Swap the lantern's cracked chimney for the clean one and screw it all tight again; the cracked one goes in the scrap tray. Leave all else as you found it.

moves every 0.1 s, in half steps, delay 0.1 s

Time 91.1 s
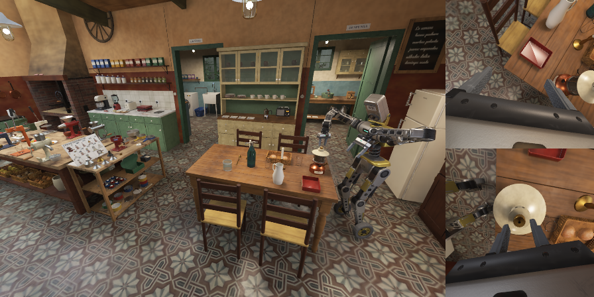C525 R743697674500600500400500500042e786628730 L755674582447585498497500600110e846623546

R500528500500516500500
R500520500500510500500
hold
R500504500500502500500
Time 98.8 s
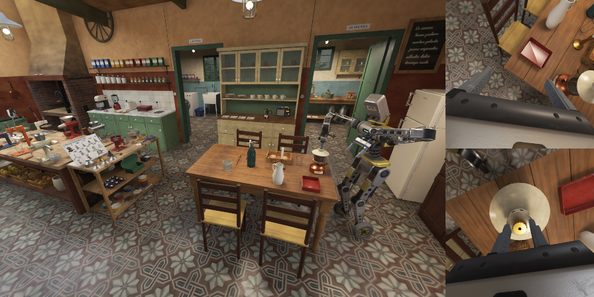C525 R744703674500600500436500423038e784633732 L755675582447585498497500600110e846623546

R500500500500612500500e508476486
R500500500500610500500
R500498500500586500500
R500498500500542500500
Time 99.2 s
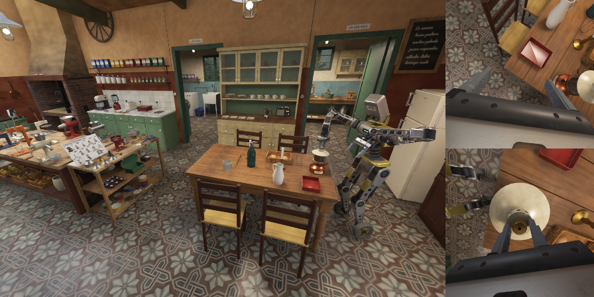C525 R744703674500600500400500494038e786629730 L755675582447585498497500600110e846623546

hold
hold
R500500500500498500481
hold
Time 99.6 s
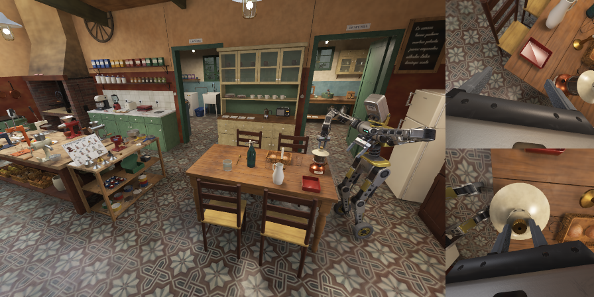C525 R744703674500600500400500505038e786629730 L755674582447585498497500600110e846623546

R500500500500500500500
hold
R500500500500476500500
R500500500500430500490
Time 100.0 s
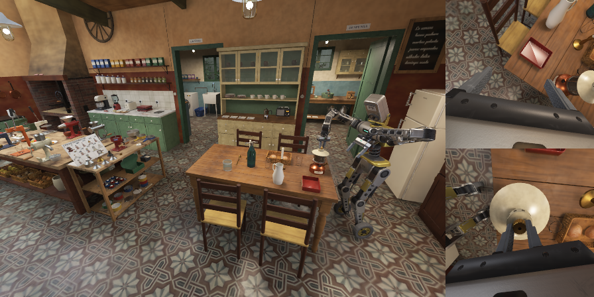C525 R744703674500600500400500502026e786629730 L755674582447585498497500600110e846623546

R500498500500400500500
R500498500500390500500
R500498500500388500500
R500498500500390500500
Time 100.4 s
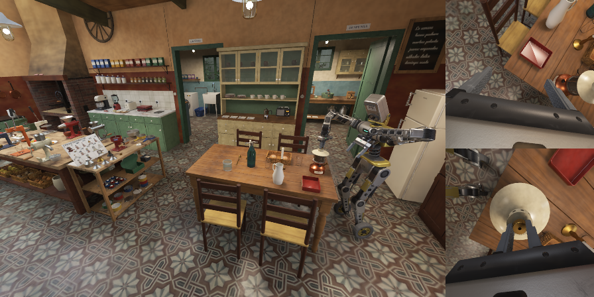C525 R744703674500600500425500434025e784633732 L755675582447585498497500600110e846623546

R500498500500390500500
R500498500500388500500
R500498500500388500500
R500498500500390500500e497510503
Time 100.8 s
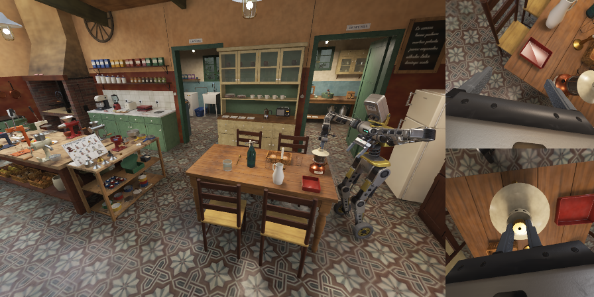C525 R744703674500600500498500400025e783637734 L755674582447585498497500600110e846623546

R500498500500390500500
R500498500500388500500
R500498500500388500500
R500496500500390500500
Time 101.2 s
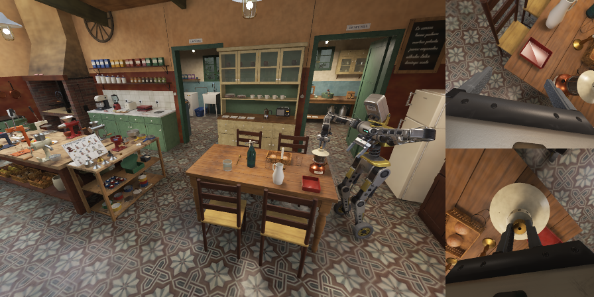C525 R744703674500600500573500432025e783640735 L755674582447585498497500600110e846623546

R500496500500390500500
R500496500500388500500e498506501
R500496500500388500500
R500496500500390500500
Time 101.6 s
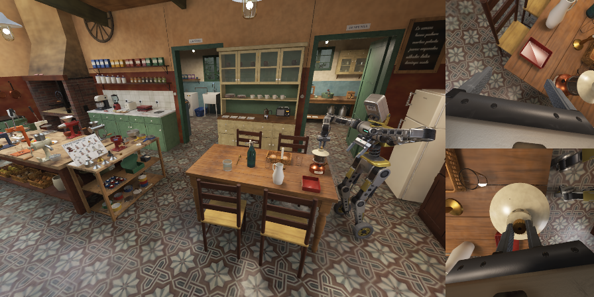C525 R744703674500600500600500509025e782642735 L755674582447585498497500600110e846623546

R500496500500390500500
R500496500500388500500
R500496500500388500500
R500496500500388500500
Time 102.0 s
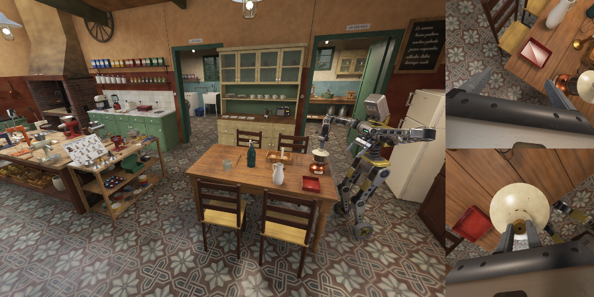C525 R744703674500600500560500580025e782645736 L755675582447585498497500600110e846623546

R500496500500388500500e499500498
R500496500500390500500
R500496500500390500500
R500496500500388500500
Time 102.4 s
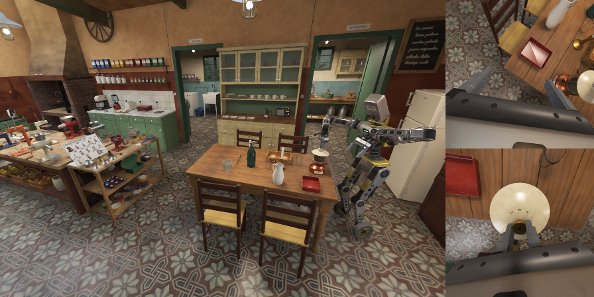C525 R744702674500600500481500598025e781646736 L755675582447585498497500600110e846623546

R500496500500414500500
R500496500500458500500
hold
hold
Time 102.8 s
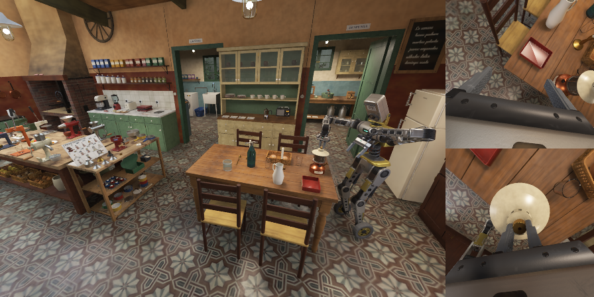C525 R744702674500600500436500577025e781647736 L755675582447585498497500600110e846623546

R500498500500500500513
R500500500500508500500
R500504500500548500500
R500504500500588500500
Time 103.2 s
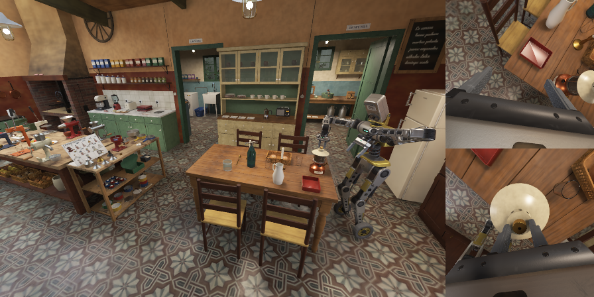C525 R743702674500600500442500581038e781647736 L755674582447585498497500600110e846623546

R502502499500606500500
R502500499500610500500e500488496
R500500500500612500500
R500500500500612500500
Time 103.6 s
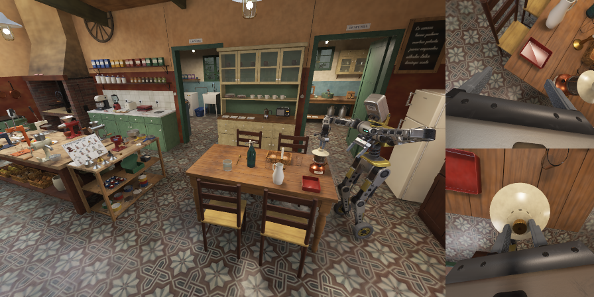C525 R744702674500600500517500598038e782645736 L755675582447585498497500600110e846623546

R500500500500610500500
R500500500500610500500
R500500500500612500500e504484499
R500500500500612500500
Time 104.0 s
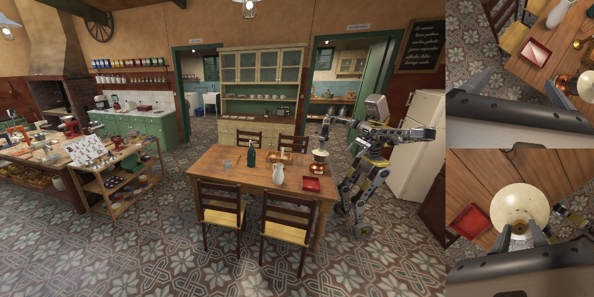C525 R744703674500600500585500553038e782643735 L755674582447585498497500600110e846623546

R500498500500610500500
R500500500500610500500
R500500500500612500500
R500500500500612500500
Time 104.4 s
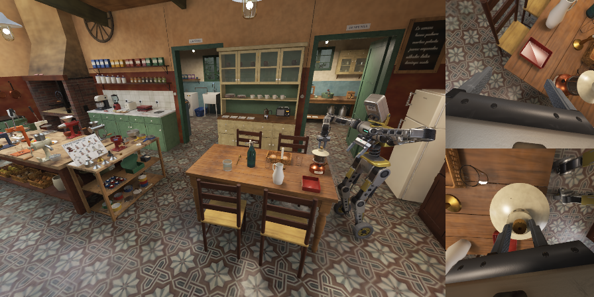C525 R744703674500600500596500472038e782641735 L755674582447585498497500600110e846623546

R500500500500610500500e505480496
R500500500500610500500
R500500500500610500500
R500500500500612500500
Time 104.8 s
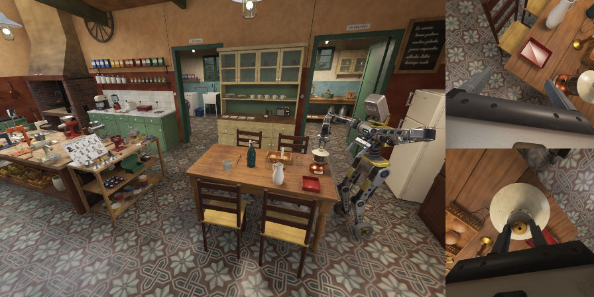C525 R744703674500600500544500410038e783638734 L755674582447585498497500600110e846623546

R500500500502612499500
R500500500502610499500
R500500500501610502500
R500500500501612502500
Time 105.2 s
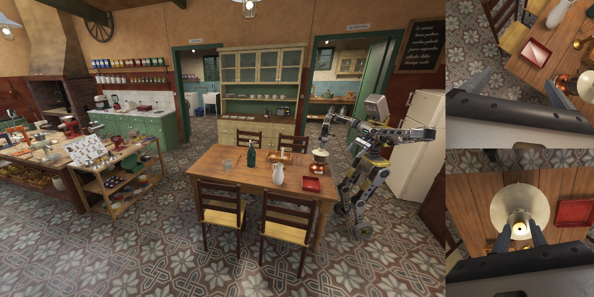C525 R743703674500600500463500407038e784635733 L755675582447585498497500600110e846623546

R500500500500612500500
R500498500500610500500
R500500500500610500500e507478491
R500500500500604500500
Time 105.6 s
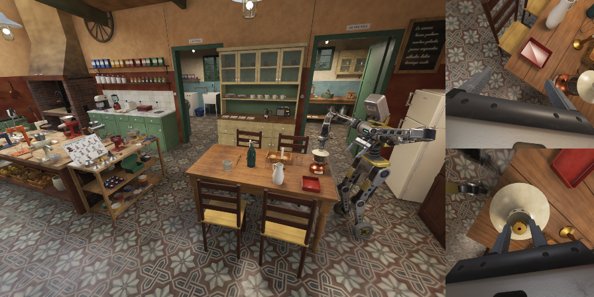C525 R744703674500600500406500466038e785631731 L755674582447585498497500600110e846623546

R500500500500564500500
R500500500500522500500
hold
R501500502500500500481
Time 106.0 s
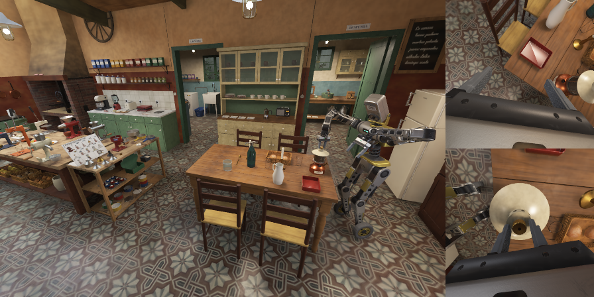C525 R744703674500600500400500505038e785629730 L755675582447585498497500600110e846623546

hold
R500500500
hold
R500500500500492500500
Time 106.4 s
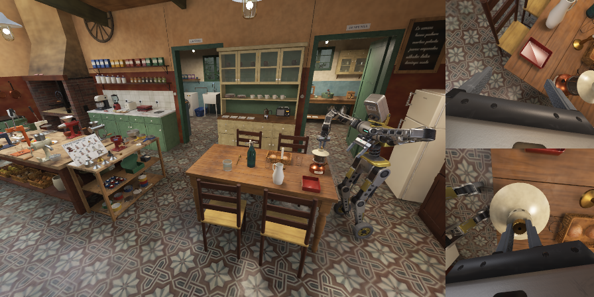C525 R744703674500600500400500505026e785629730 L755674582447585498497500600110e846623546

R500498500500454500500
R500498500500412500490
R500496500500392500500
R500496500500390500500
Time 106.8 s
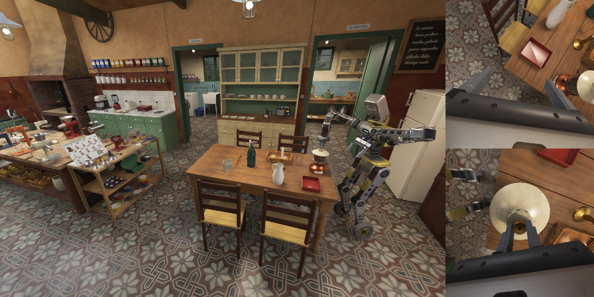C525 R744703674500600500408500461026e785632732 L755675582447585498497500600110e846623546

R500496500500390500500
R500496500500388500500
R500496500500388500500
R500496500500390500500
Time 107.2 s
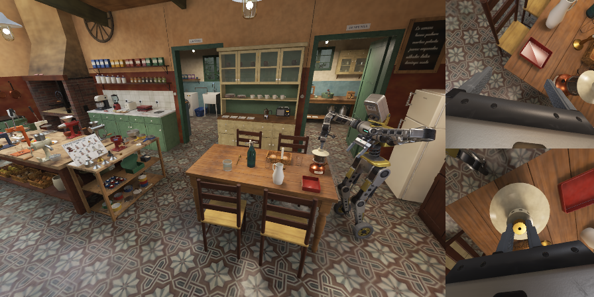C525 R744703674500600500467500405025e783636733 L755675582447585498497500600110e846623546

R500496500500390500500e499506503
R500496500500388500500
R500496500500388500500
R500496500500390500500
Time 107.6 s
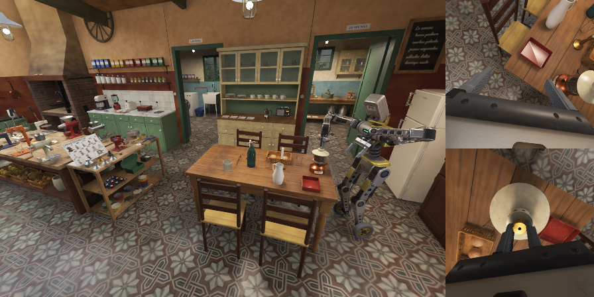C525 R744703674500600500548500412025e783639734 L755675582447585498497500600110e846623546

R500496500500390500500
R500496500500388500500
R500496500500388500500
R500496500500388500500
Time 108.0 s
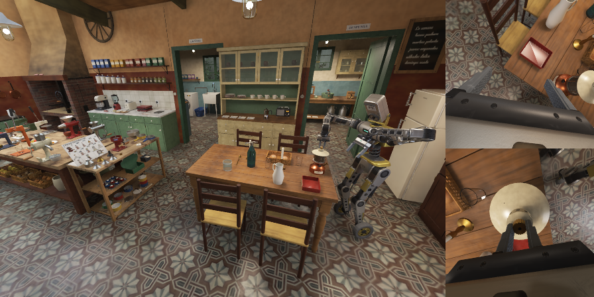C525 R744702674500600500597500477025e782642735 L755674582447585498497500600110e846623546

R500496500500390500500e501502502
R500496500500390500500
R500496500500388500500
R500494500500388500500
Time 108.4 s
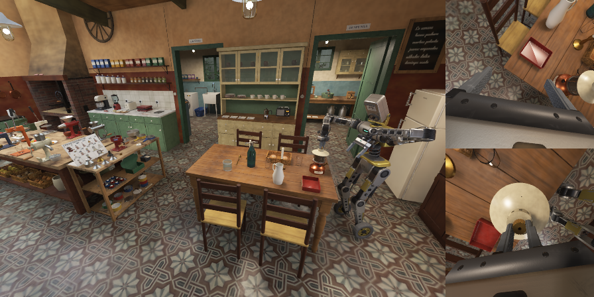C525 R744702674500600500582500557025e782644735 L755675582447585498497500600110e846623546

R500494500500388500500
R500494500500390500500
R498494501500390500500
R498494501500388500500
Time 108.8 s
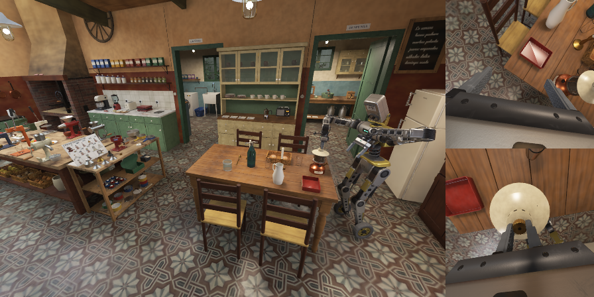C525 R744702674500600500513500599025e781647736 L755674582447585498497500600110e846623546

R500494500500388500500e500500500
R500494500500396500500
R500494500500436500500
R500494500500478500500
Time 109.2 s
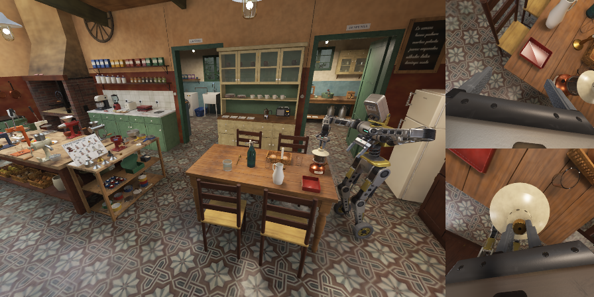C525 R744702674500600500440500580025e781647736 L755674582447585498497500600110e846623546

hold
R500494500500500500500
R500494500500500500513
R500496500
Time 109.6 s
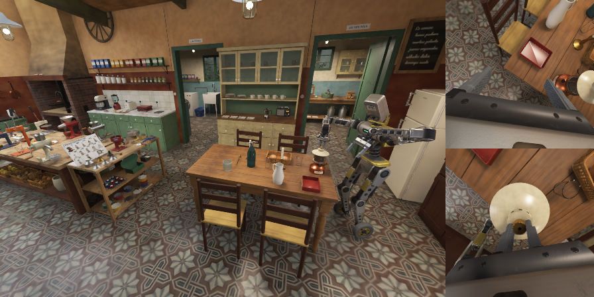C525 R744702674500600500436500577025e781647736 L755675582447585498497500600110e846623546

R500500500500508500500
R500508500500546500500
R500506500502588499500
R502502499502608499500
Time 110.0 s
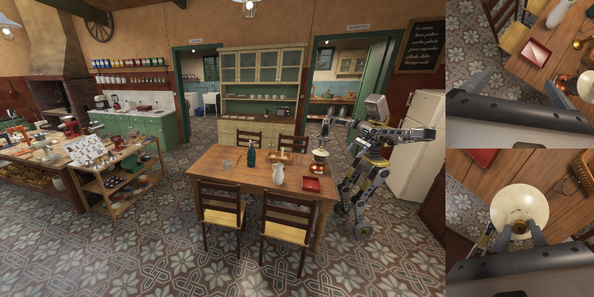C525 R743702674500600500457500590038e781647736 L755675582447585498497500600110e846623546

R502500499500610500500
R500500500498610501500e503486501
R500500500500612500500
R500500500500612500500
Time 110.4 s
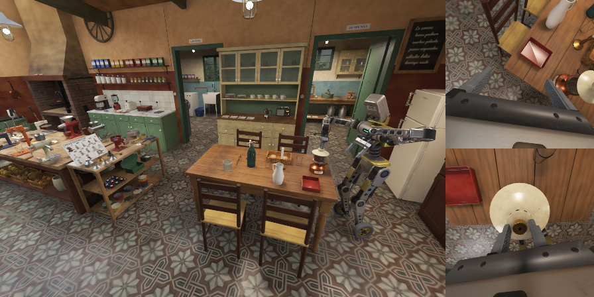C525 R743702674500600500537500593038e782645735 L755675582447585498497500600110e846623546

R500500500500610500500
R501500502500610500500
R500500500500612500500
R500500500500612500500
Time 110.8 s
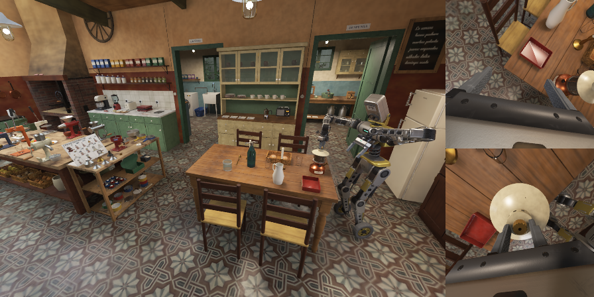C525 R744702674500600500594500534038e782643735 L755674582447585498497500600110e846623546

R500500500500610500500e503484497
R500500500500610500500
R500498500501612502500
R500500500500612500500
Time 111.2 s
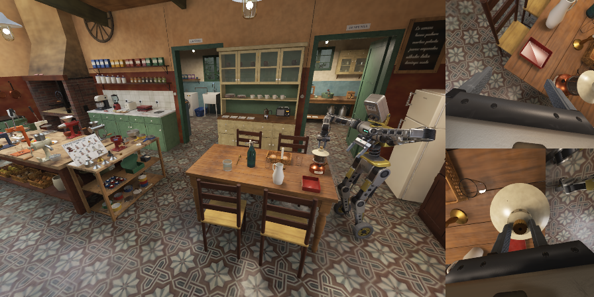C525 R744702674500600500588500453038e783640735 L755675582447585498497500600110e846623546

R500500500500610500500
R500500500500610500500
R500500500500610500500
R500500500500612500500e503480492
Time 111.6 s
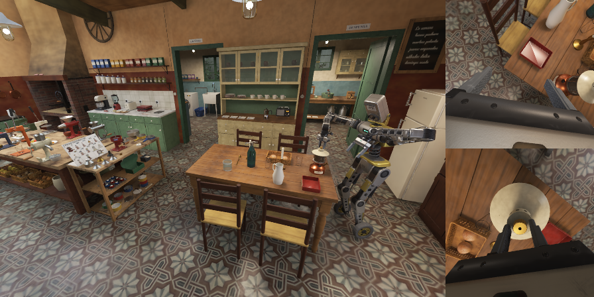C525 R744703674500600500524500403038e783638734 L755674582447585498497500600110e846623546

R500498500500612500500
R500498500500610500500
R500500500500610500500
R500500500502612499500
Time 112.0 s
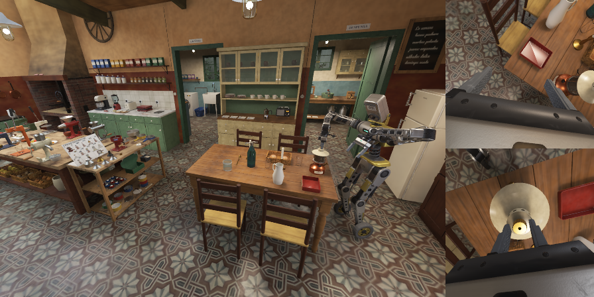C525 R744702674500600500453500412038e784635733 L755674582447585498497500600110e846623546

R500500500500612500500
R500500500500610500500
R500500500500602500500
R500500500500564500500
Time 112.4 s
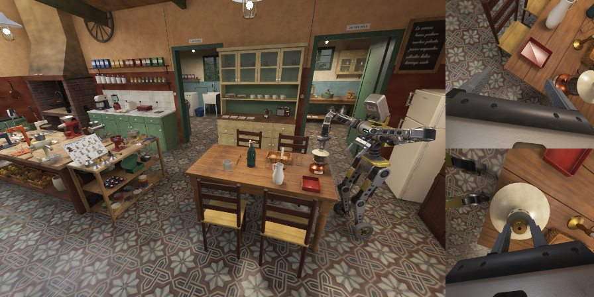C525 R744702674500600500401500485038e785631731 L755675582447585498497500600110e846623546

R500500500500524500500
hold
R500500500500500500481
hold
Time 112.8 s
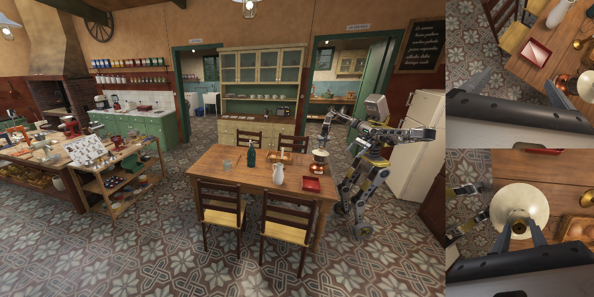C525 R743702674500600500400500505038e785631731 L755674582447585498497500600110e846623546

hold
hold
R500500500500492500500
R500498500500452500500e500502500
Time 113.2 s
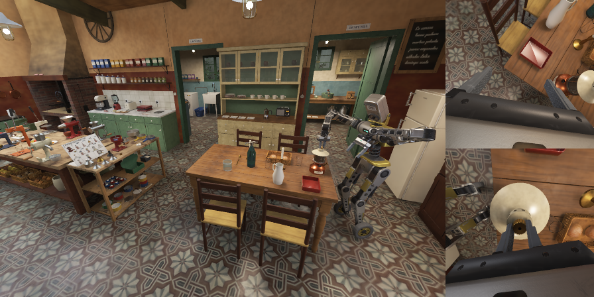C525 R744702674500600500400500504026e785631731 L755674582447585498497500600110e846623546

R500498500500410500490
R500498500500394500500
R500498500500390500500
R500498500500388500500
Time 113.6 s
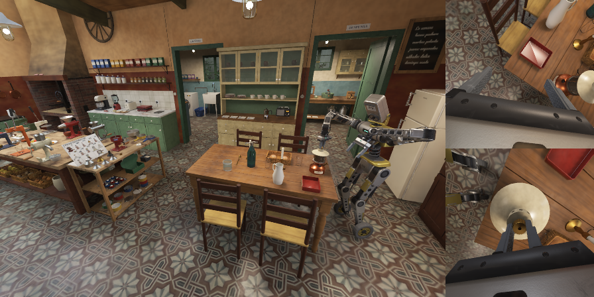C525 R744702674500600500418500443026e784634732 L755674582447585498497500600110e846623546

R500496500500388500500
R500496500500390500500
R500496500500390500500
R500496500500388500500e497508503
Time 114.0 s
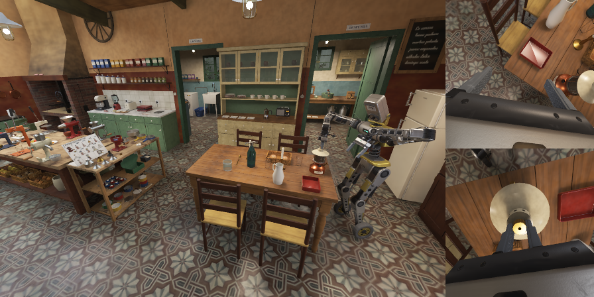C525 R744702674500600500487500401025e783638734 L755674582447585498497500600110e846623546

R500496500500388500500
R500496500500390500500
R500496500500390500500
R500496500500388500500
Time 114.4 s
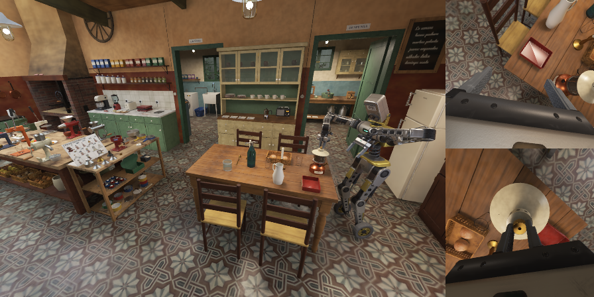C525 R744702674500600500565500424025e782640735 L755675582447585498497500600110e846623546

R500496500500388500500
R500496500500390500500
R500496500500390500500e500502500
R500496500500388500500
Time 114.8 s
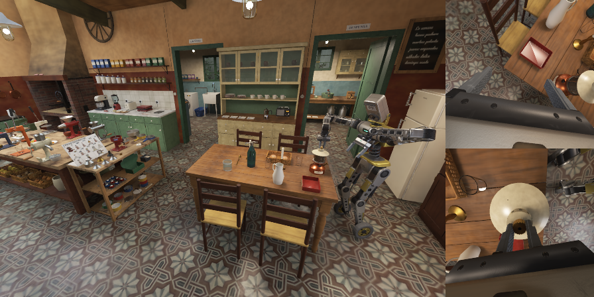C525 R744702674500600500600500498025e782643735 L755675582447585498497500600110e846623546

R500496500500388500500
R500496500500390500500
R500496500500390500500
R500496500500388500500
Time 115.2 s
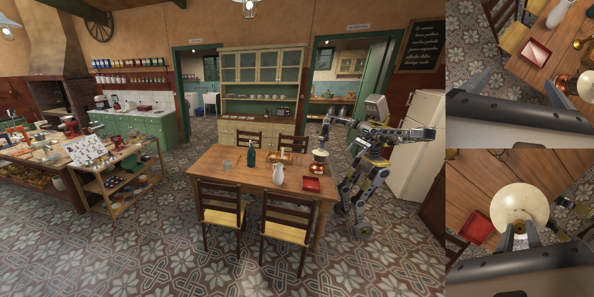C525 R744702674500600500569500573025e782645736 L755674582447585498497500600110e846623546

R498496501500388500500
R498496501500388500500
R500494500500390500500
R500494500500390500500e499498498
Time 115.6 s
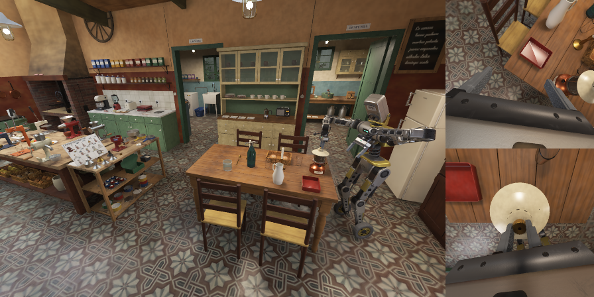C525 R744702674500600500492500600025e781647736 L755674582447585498497500600110e846623546

R500494500500396500500
R500494500500434500500
hold
hold
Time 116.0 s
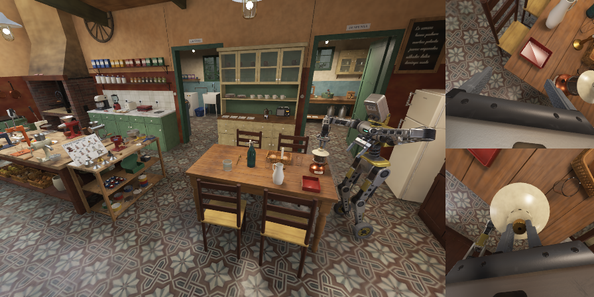C525 R744702674500600500437500577025e781647736 L755675582447585498497500600110e846623546

R500494500500500500500
R500496500500500500513
R500498500
R500502500500508500500
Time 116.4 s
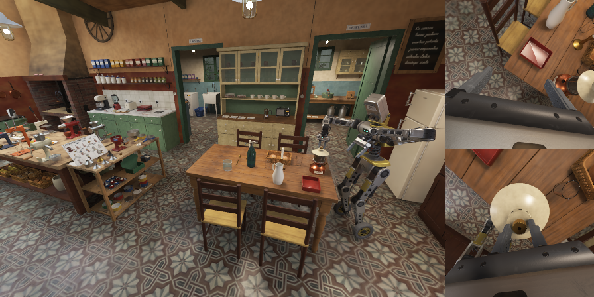C525 R743701674500600500437500577038e781647736 L755674582447585498497500600110e846623546

R500506500502542499500
R500504500502580499500
R502500499500600500500
R502500499500604500500
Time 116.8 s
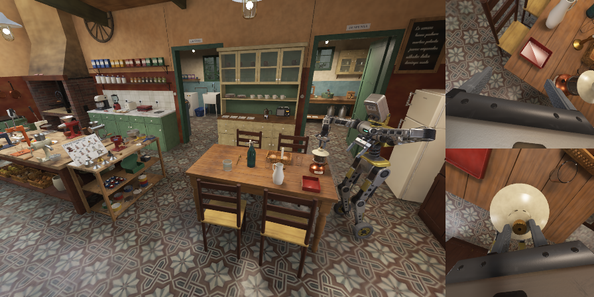C525 R743702674500600500482500598038e781647736 L755675582447585498497500600110e846623546

R501502502500602500500
R500500500500602500500e502490499
R500500500500604500500
R500500500500604500500
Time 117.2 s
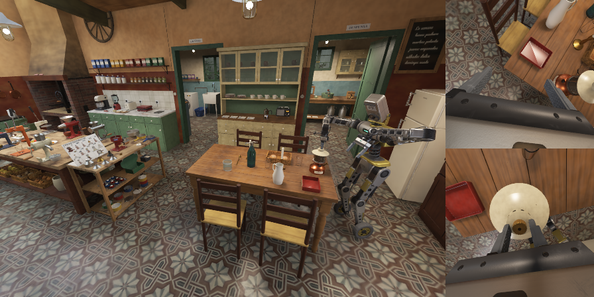C525 R744702674500600500557500582038e782645735 L755675582447585498497500600110e846623546

R500500500500602500500
R500498500500602500500e501488497
R500500500500602500500
R500500500501602502500
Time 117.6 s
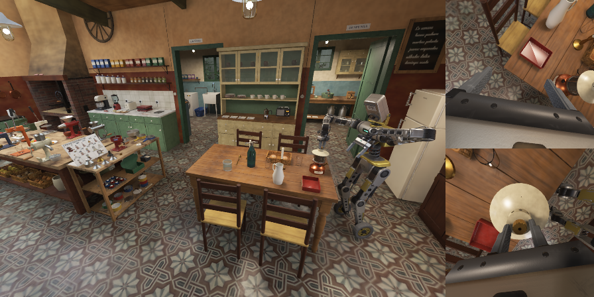C525 R744702674500600500598500519038e782643735 L755674582447585498497500600110e846623546

R500500500501602502500
R500500500500604500500
R500500500500604500500e502486495
R500500500500602500500
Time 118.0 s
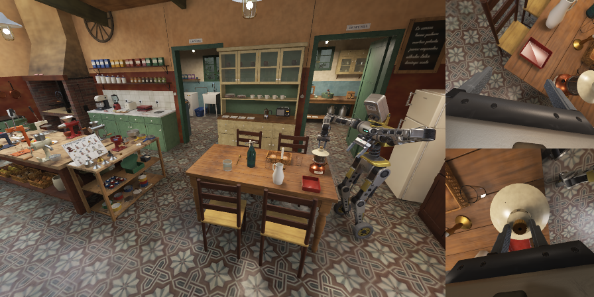C525 R743702674500600500583500445038e782641735 L755675582447585498497500600110e846623546

R500500500500602500500
R500500500500602500500
R500500500500604500500
R500500500500604500500e504482494
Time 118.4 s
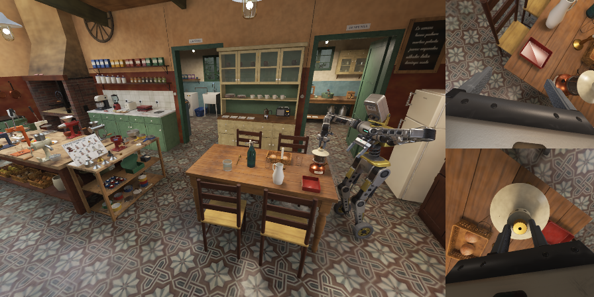C525 R744702674500600500521500402038e783639734 L755674582447585498497500600110e846623546

R500500500501602502500
R500498500500602500500
R500500500500602500500
R500500500500596500500
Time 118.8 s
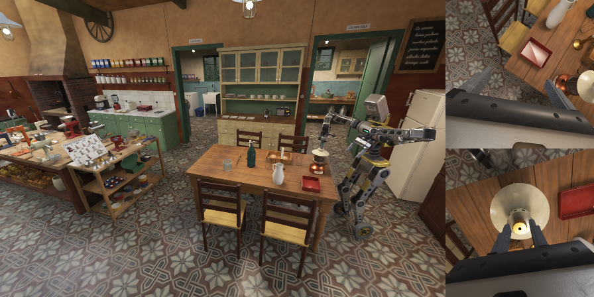C525 R743702674500600500447500415038e784635733 L755674582447585498497500600110e846623546

R502500499500560500500
R500500500500522500500
hold
R500500500500500500481
